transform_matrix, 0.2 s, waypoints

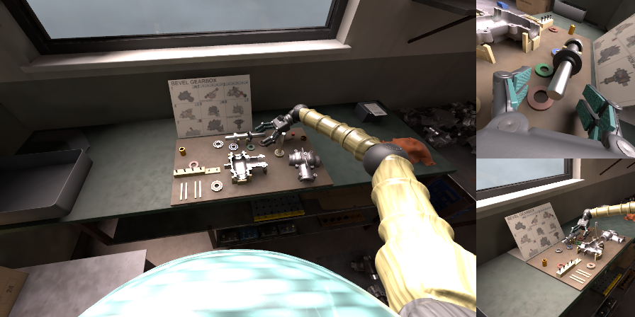R 888 -152 43, -26 85 -45, 96 29 -1, 90. Base. Head -2 49. Camera 129 -4 740, 66 -2 -75, -3 -100 0
matrix: -0.123 0.958 -0.259 0.888 0.436 0.287 0.853 -0.152 0.892 -0.008 -0.453 0.043; gripper: 0.090
base: 0.000 0.000 0.000
head: -0.031 0.851

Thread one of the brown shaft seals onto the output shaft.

matrix: -0.129 0.958 -0.258 0.889 0.439 0.288 0.851 -0.154 0.889 -0.004 -0.457 0.041; gripper: 0.061
head: -0.018 0.851
